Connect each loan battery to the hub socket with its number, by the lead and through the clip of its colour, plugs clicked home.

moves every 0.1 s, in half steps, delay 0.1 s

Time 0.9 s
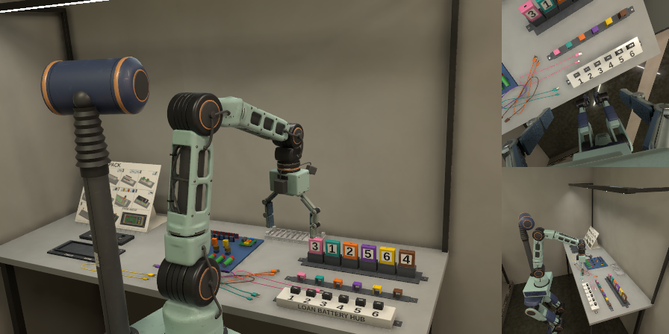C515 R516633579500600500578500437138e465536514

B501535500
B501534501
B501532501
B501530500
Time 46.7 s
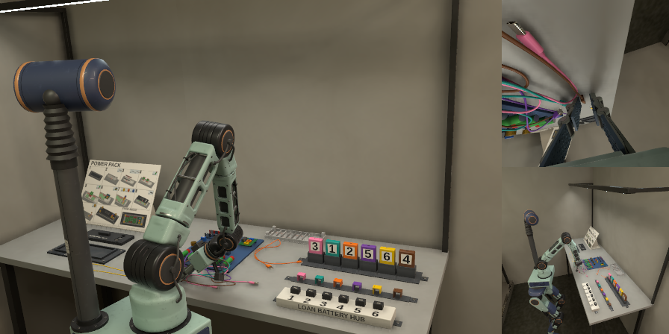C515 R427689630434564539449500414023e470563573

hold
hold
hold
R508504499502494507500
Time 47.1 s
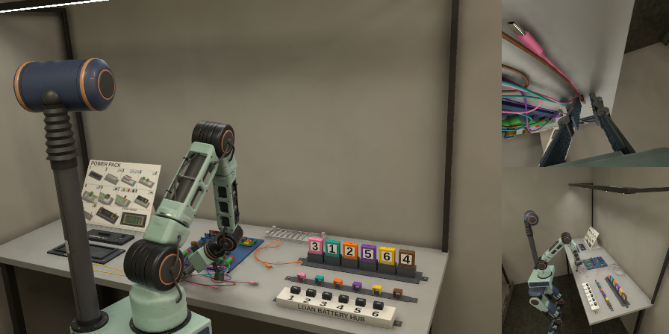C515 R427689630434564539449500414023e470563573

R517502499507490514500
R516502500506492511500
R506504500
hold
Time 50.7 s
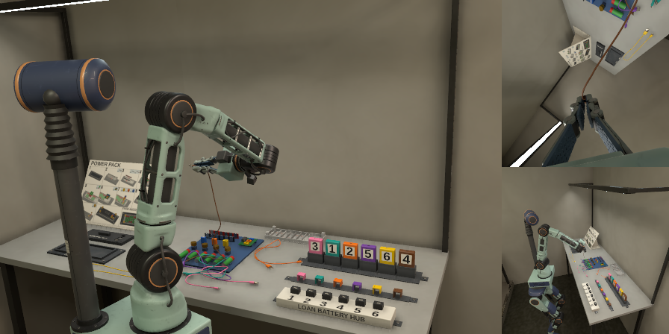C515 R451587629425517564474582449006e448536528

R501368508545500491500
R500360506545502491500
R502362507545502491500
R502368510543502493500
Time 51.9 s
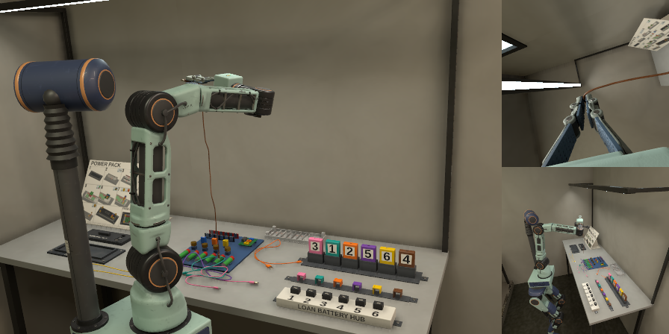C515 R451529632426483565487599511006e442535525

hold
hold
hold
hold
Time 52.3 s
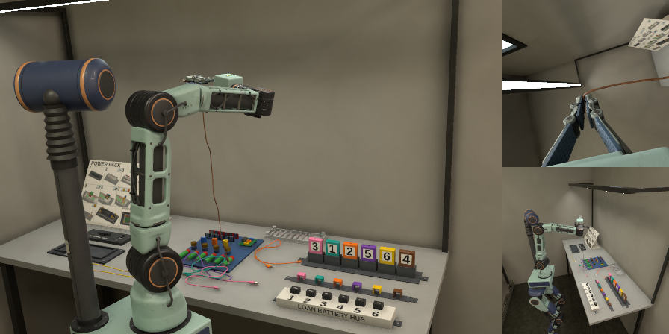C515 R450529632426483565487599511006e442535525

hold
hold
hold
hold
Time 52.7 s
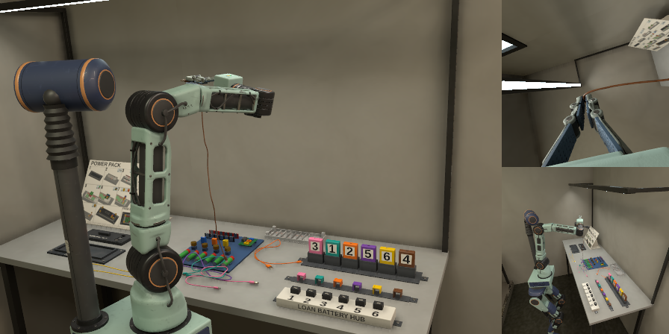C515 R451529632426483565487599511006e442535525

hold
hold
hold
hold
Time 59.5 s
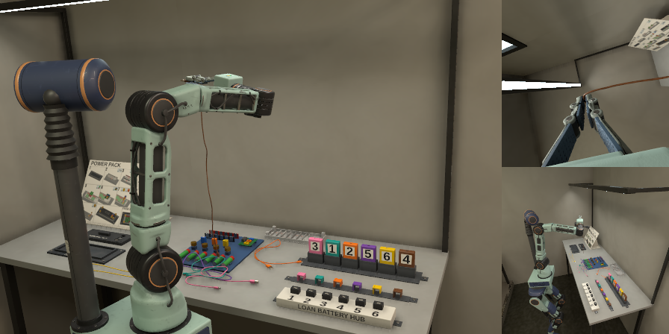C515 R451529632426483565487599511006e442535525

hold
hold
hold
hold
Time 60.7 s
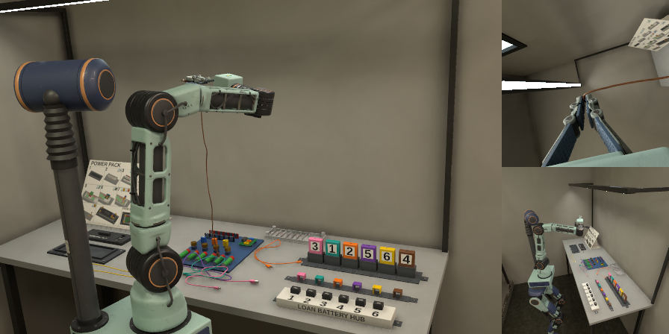C515 R451529632426483565487599511006e442535525

hold
hold
hold
hold
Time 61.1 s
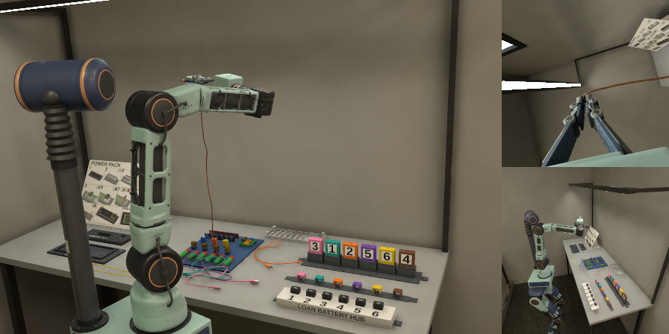C515 R451529632426483565487599511006e442535525

hold
hold
hold
hold
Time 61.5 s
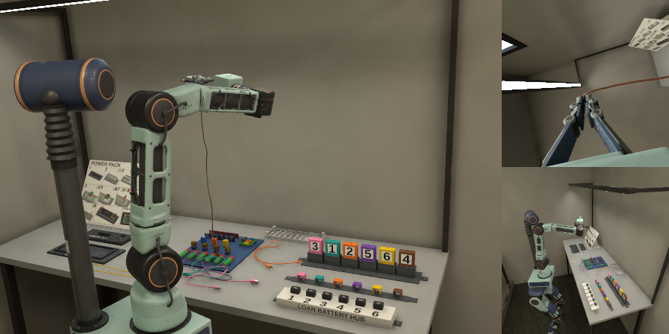C515 R451529632426483565487599511006e442535525

hold
hold
hold
hold
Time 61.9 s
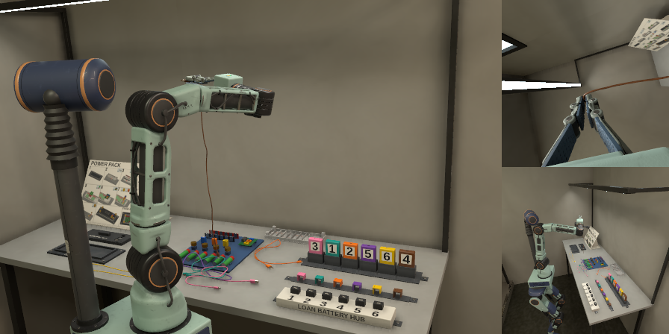C515 R451529632426483565487599511006e442535525

hold
hold
hold
hold
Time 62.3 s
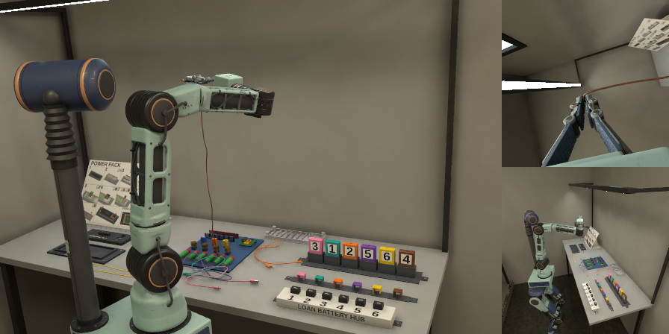C515 R451529632426483565487599511006e442535525

hold
hold
hold
hold
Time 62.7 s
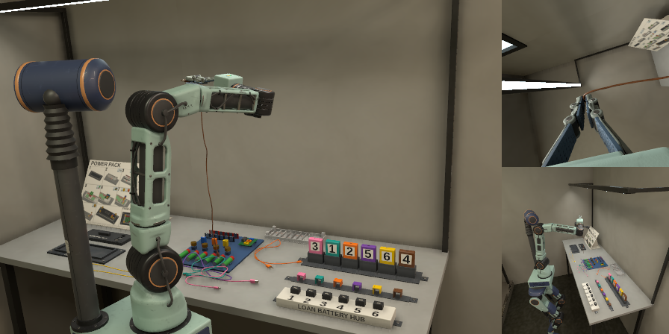C515 R451529632426483565487599511006e442535525

hold
hold
hold
hold
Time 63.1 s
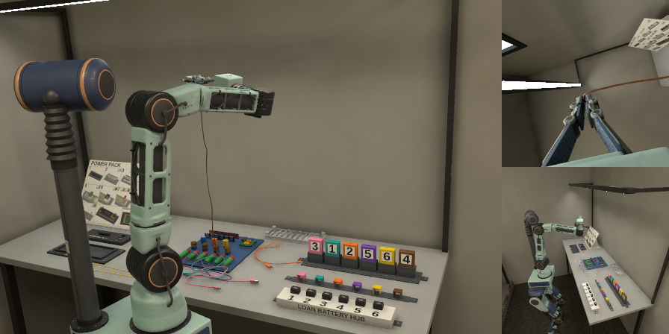C515 R451529632426483565487599511006e442535525

hold
hold
hold
hold
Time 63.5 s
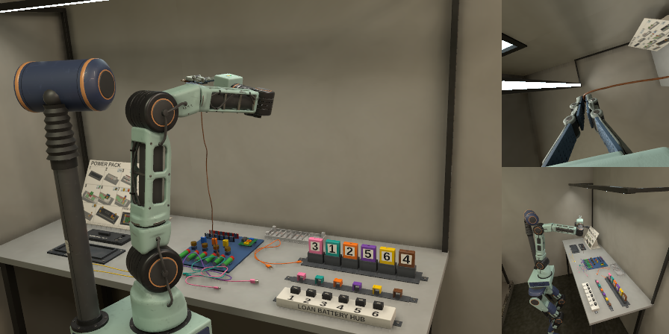C515 R451529632426483565487599511006e442535525

hold
hold
hold
hold
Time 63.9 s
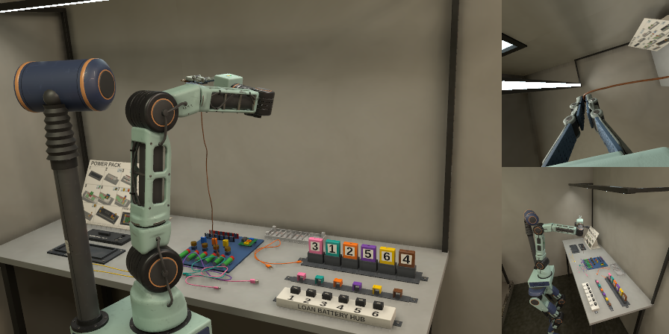C515 R451529632426483565487599511006e442535525

hold
hold
hold
hold
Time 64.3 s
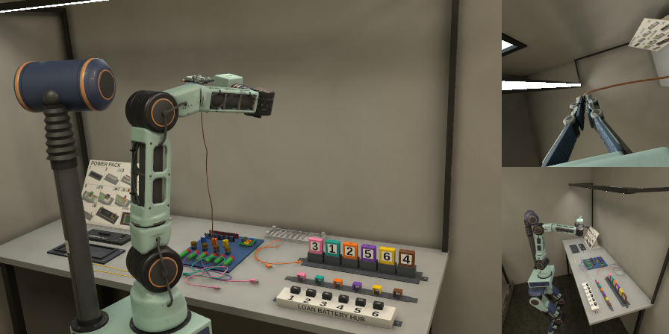C515 R451529632426483565487599511006e442535525

hold
hold
hold
hold
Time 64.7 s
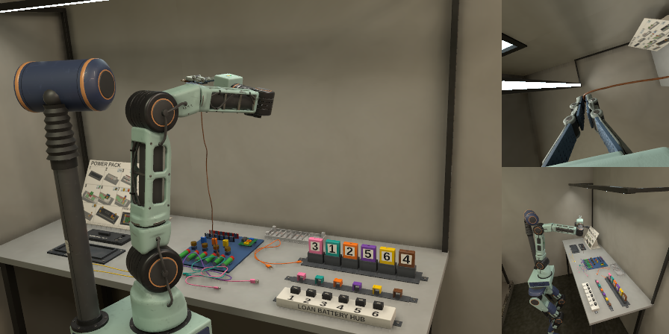C515 R451529632426483565487599511006e442535525

hold
hold
hold
hold
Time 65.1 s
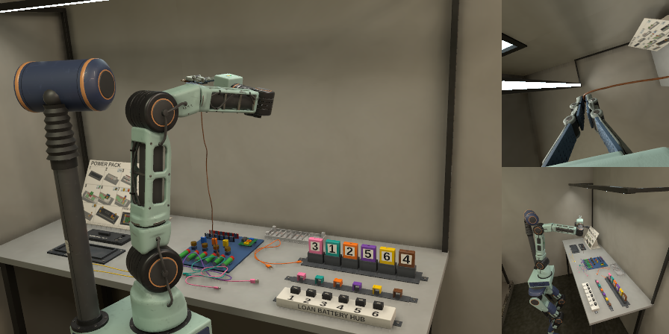C515 R451529632426483565487599511006e442535525

hold
hold
hold
hold
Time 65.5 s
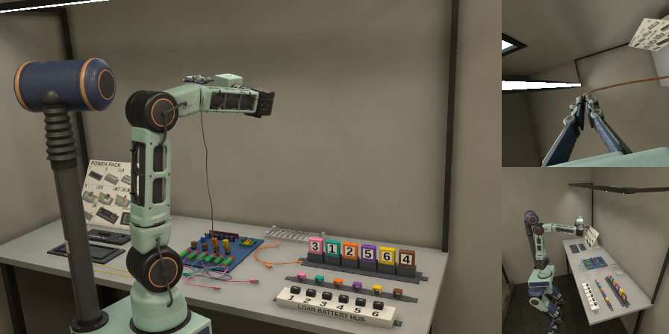C515 R451529632426483565487599511006e442535525

hold
hold
hold
hold
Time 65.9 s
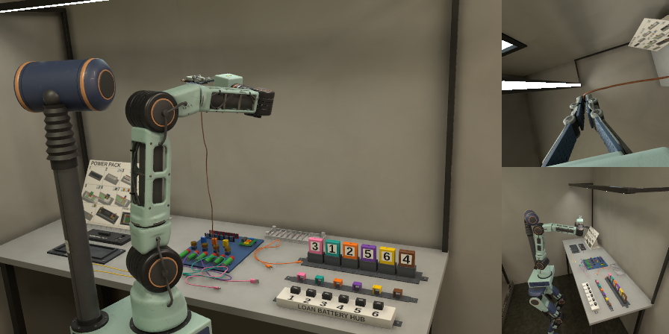C515 R451529632426483565487599511006e442535525

hold
hold
hold
hold
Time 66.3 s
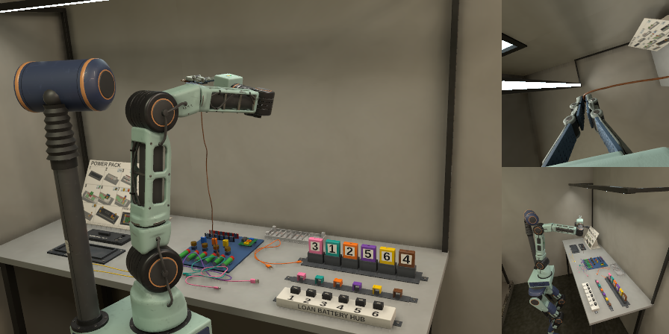C515 R451529632426483565487599511006e442535525

hold
hold
hold
hold
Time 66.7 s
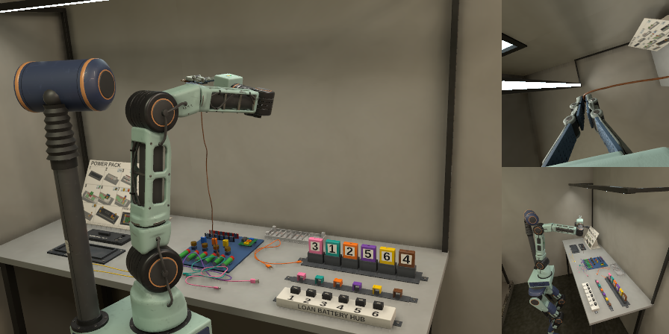C515 R451529632426483565487599511006e442535525

hold
hold
hold
hold
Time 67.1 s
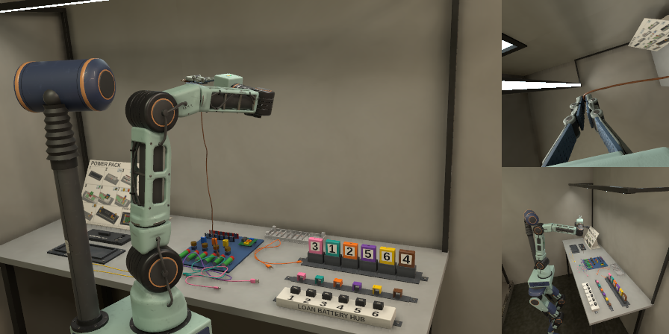C515 R451529632426483565487599511006e442535525

hold
hold
hold
hold
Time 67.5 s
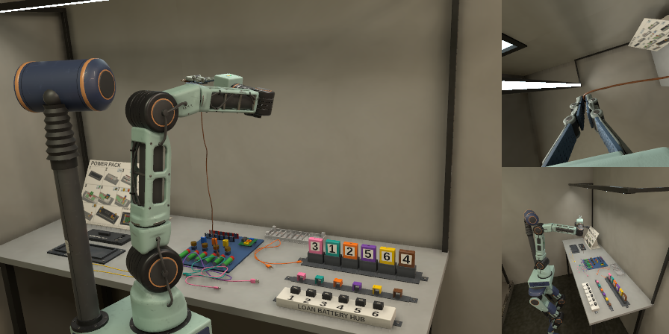C515 R451529632426483565487599511006e442535525

hold
hold
hold
hold
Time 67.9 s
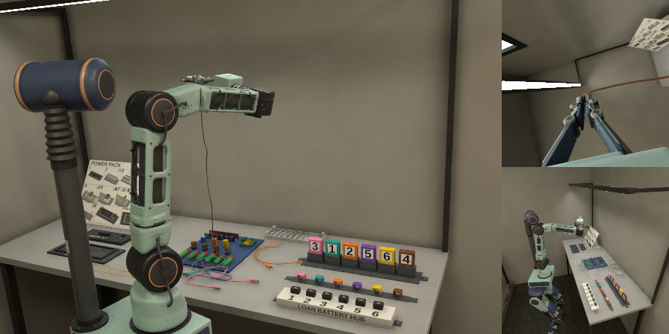C515 R451529632426483565487599511006e442535525

hold
hold
hold
hold
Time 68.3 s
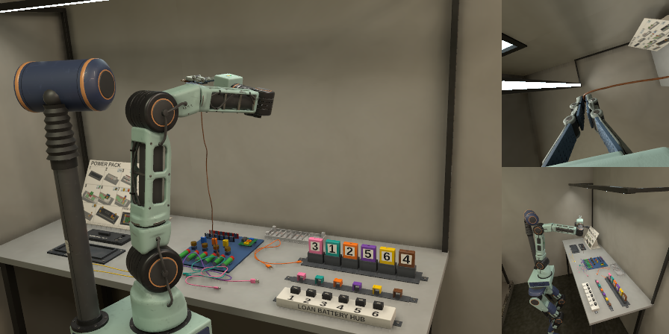C515 R451529632426483565487599511006e442535525

hold
hold
hold
hold
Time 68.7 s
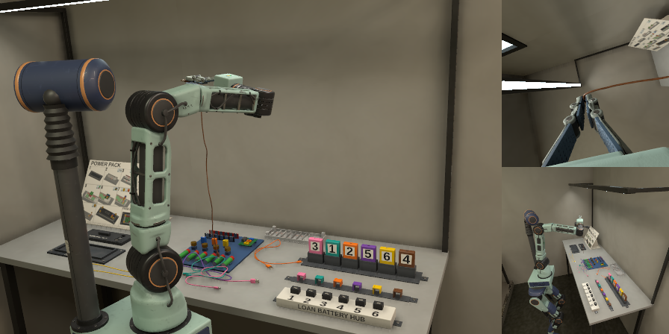C515 R451529632426483565487599511006e442535525

hold
hold
hold
hold
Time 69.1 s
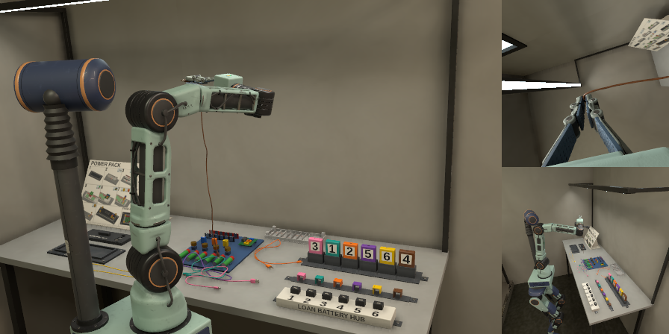C515 R451529632426483565487599511006e442535525

hold
hold
hold
hold
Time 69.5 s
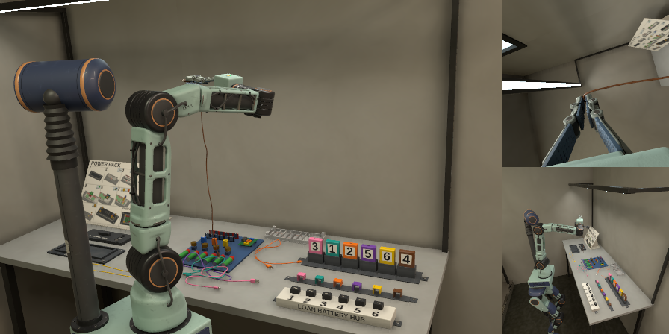C515 R451529632426483565487599511006e442535525

hold
hold
hold
hold
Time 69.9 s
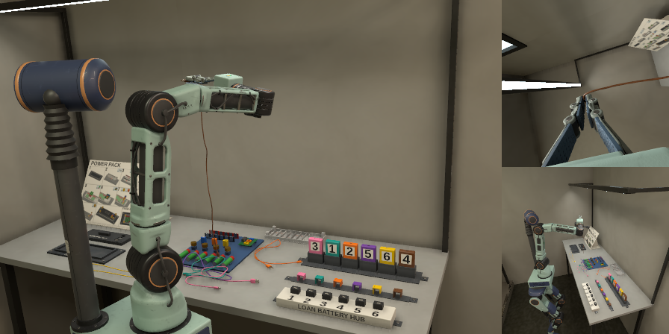C515 R451529632426483565487599511006e442535525

hold
hold
hold
hold
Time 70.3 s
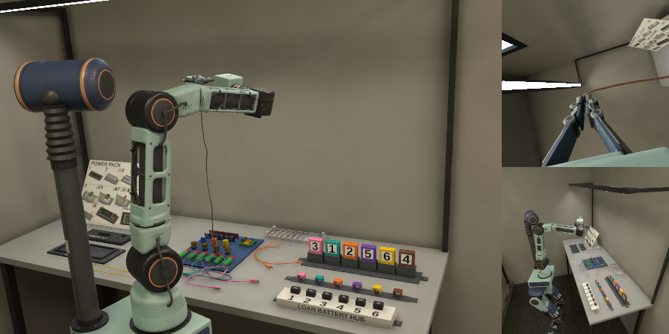C515 R451529632426483565487599511006e442535525

hold
hold
hold
hold
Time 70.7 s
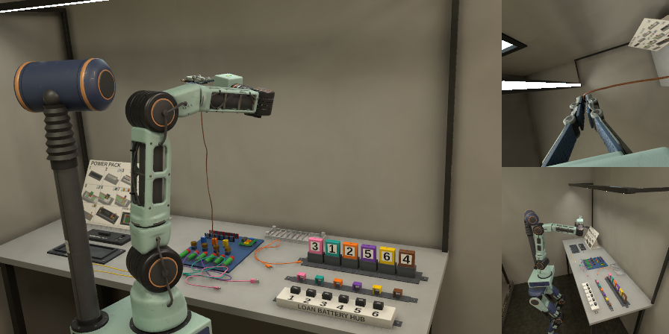C515 R451529632426483565487599511006e442535525

hold
hold
hold
hold
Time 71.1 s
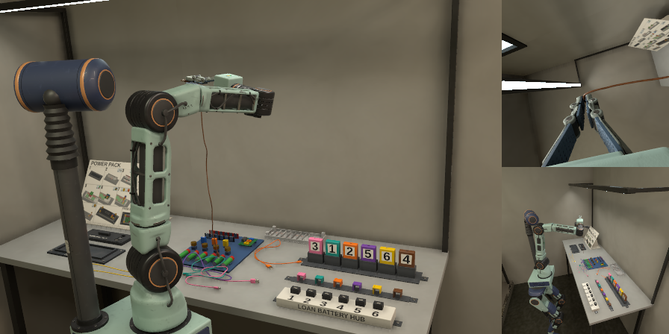C515 R451529632426483565487599511006e442535525

hold
hold
hold
hold
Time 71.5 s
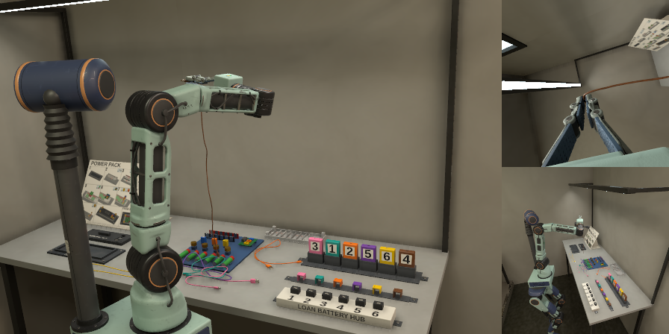C515 R451529632426483565487599511006e442535525

hold
hold
hold
hold
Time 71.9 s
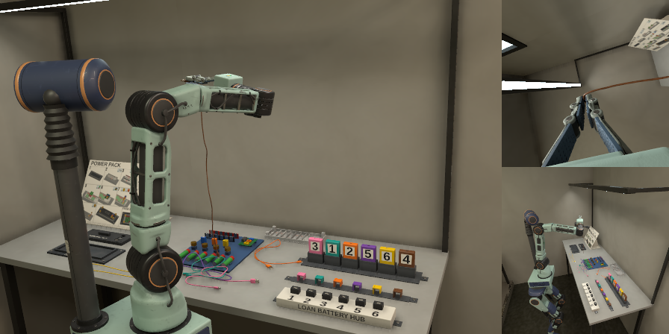C515 R451529632426483565487599511006e442535525

hold
hold
hold
hold
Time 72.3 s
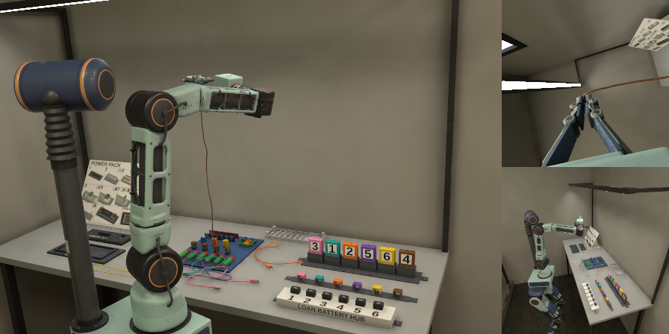C515 R451529632426483565487599511006e442535525

hold
hold
hold
hold
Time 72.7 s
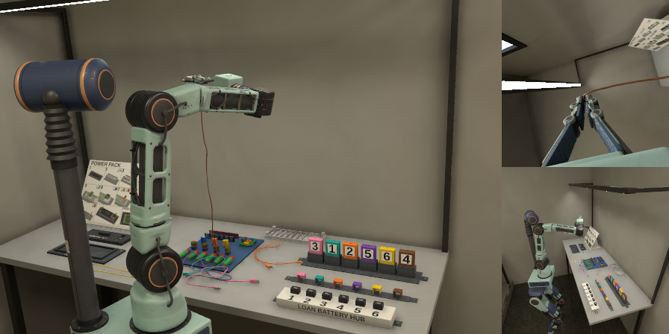C515 R451529632426483565487599511006e442535525

hold
hold
hold
hold
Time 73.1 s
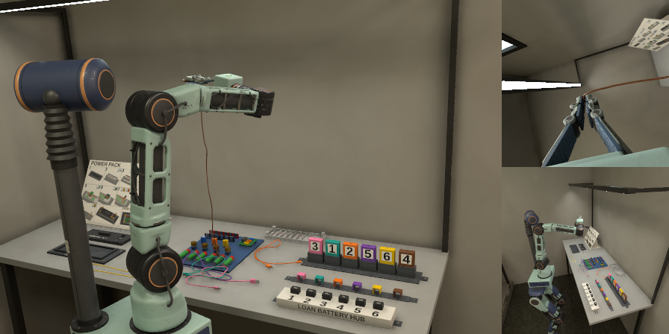C515 R451529632426483565487599511006e442535525

hold
hold
hold
hold
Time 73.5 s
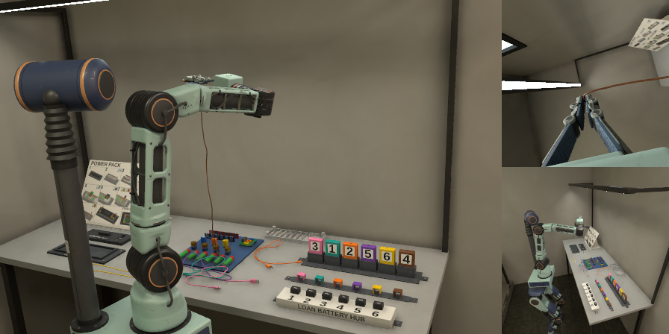C515 R451529632426483565487599511006e442535525

hold
hold
hold
hold
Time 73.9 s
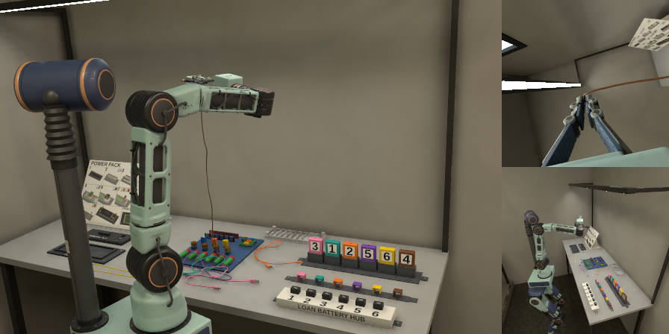C515 R451529632426483565487599511006e442535525

hold
hold
hold
hold
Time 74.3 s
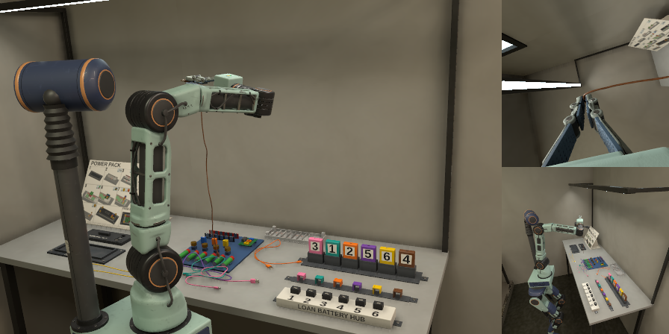C515 R451529632426483565487599511006e442535525

hold
hold
hold
hold
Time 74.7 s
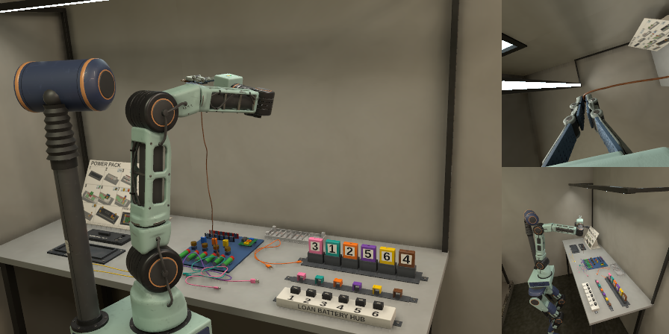C515 R451529632426483565487599511006e442535525

hold
hold
hold
hold
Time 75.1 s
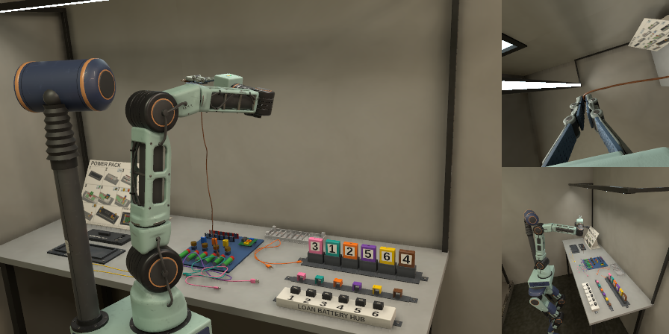C515 R451529632426483565487599511006e442535525

hold
hold
hold
hold
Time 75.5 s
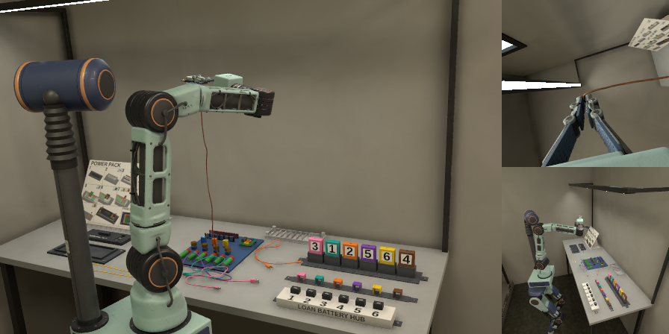C515 R451529632426483565487599511006e442535525

hold
hold
hold
hold
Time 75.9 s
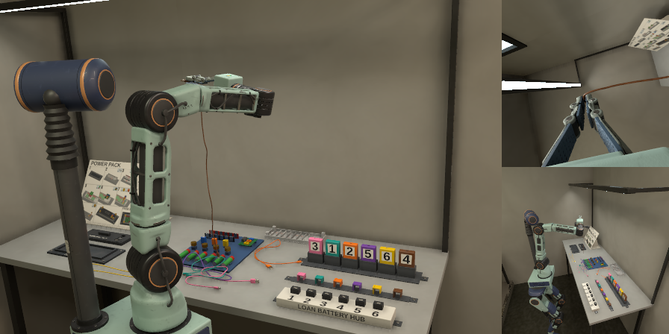C515 R451529632426483565487599511006e442535525

hold
hold
hold
hold
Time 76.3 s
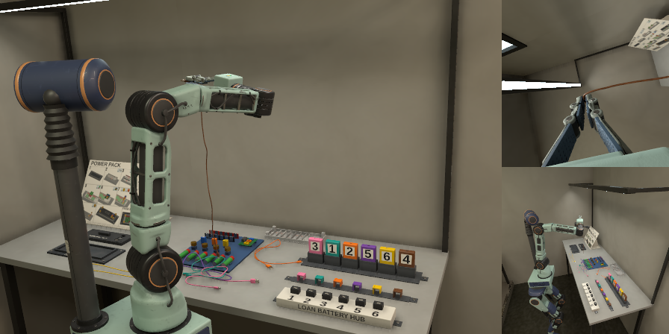C515 R451529632426483565487599511006e442535525

hold
hold
hold
hold
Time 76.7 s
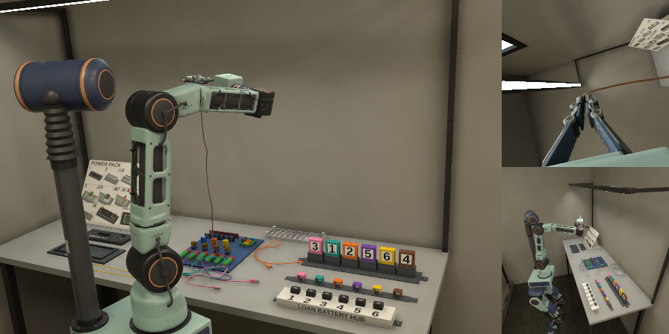C515 R451529632426483565487599511006e442535525

hold
R515500495500502500500
R533502486500506500500
R559504475498510499500
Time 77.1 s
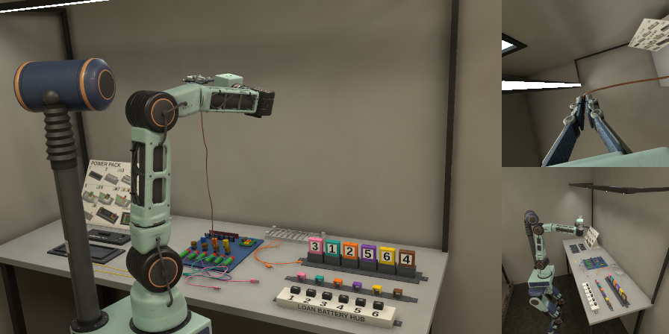C515 R453529631426483566487599511006e442535524

R581504465498514499500
R599504459498516499500
R605506456500518500500
R608506456500518500500
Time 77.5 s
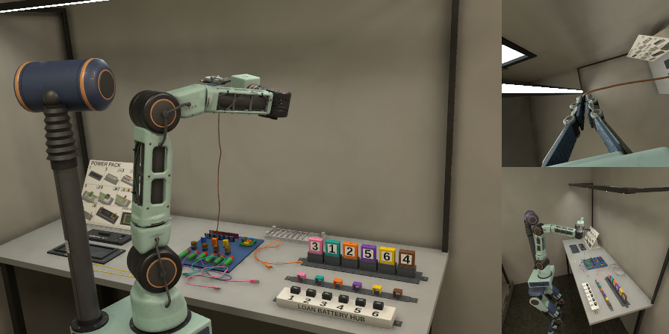C515 R471530624434484574489599511006e445535524

R603506458498518499500
R603506458498518499500
R598506461500518500500
R599506459500518500500
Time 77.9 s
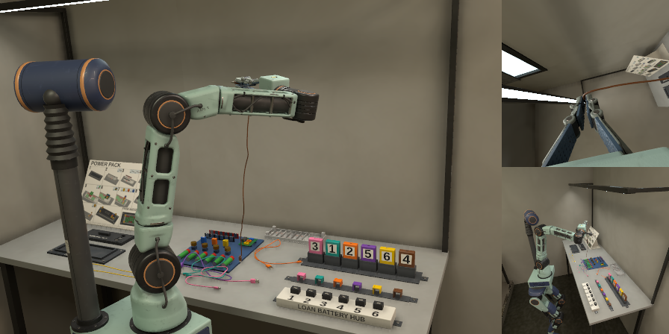C515 R494531614445486582492599512006e453537525

R603506458498518499500
R608506456498518499500
R606506458500520500500
R600508462500518500500
